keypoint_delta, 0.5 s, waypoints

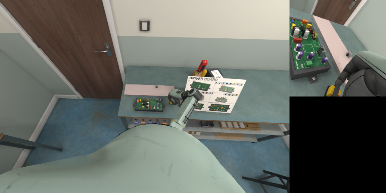R 233 836 485, 0 100 0, -59 0 80, 16, tips 20 31 148, 20 79 150, 8 53 77, -13 50 69. Base. Camera 899, 0 84 54, 100 0 0

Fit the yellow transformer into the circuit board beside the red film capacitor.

R425491552480501508517501493t501510498i501491498m500501499r499502499 B500500500
